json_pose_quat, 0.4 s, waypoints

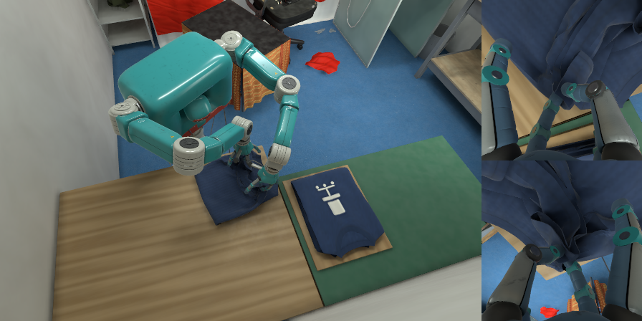R 353 19 89, 8 0 -100, -93 36 -8, 0, tips 0 -5 121, 75 0 122, 0 7 125, -76 0 122. L 504 -37 89, -6 -29 -96, -93 37 -5, 0, tips 0 8 121, 75 0 122, 0 -4 124, -75 0 122. Base. Camera 760 -451 1132, -34 37 -86, 74 67 0
{"right": {"position": [0.353, 0.019, 0.089], "rotation": [0.033, -0.567, 0.823, -0.024], "gripper": 0.000, "thumb": [0.000, -0.005, 0.121], "index": [0.075, 0.000, 0.122], "middle": [0.000, 0.007, 0.125], "ring": [-0.076, 0.000, 0.122]}, "left": {"position": [0.504, -0.037, 0.089], "rotation": [0.106, 0.554, -0.820, 0.103], "gripper": 0.000, "thumb": [0.000, 0.008, 0.121], "index": [0.075, 0.000, 0.122], "middle": [0.000, -0.004, 0.124], "ring": [-0.075, 0.000, 0.122]}, "base": [0.000, 0.000, 0.000]}

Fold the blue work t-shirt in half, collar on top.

{"right": {"position": [0.338, 0.016, 0.106], "rotation": [0.037, -0.567, 0.823, -0.027], "thumb": [0.000, 0.024, 0.096], "middle": [0.000, -0.035, 0.076]}, "left": {"position": [0.509, -0.049, 0.109], "rotation": [0.104, 0.553, -0.820, 0.104], "thumb": [0.000, -0.018, 0.099], "middle": [0.000, 0.036, 0.076], "ring": [-0.076, 0.000, 0.122]}}
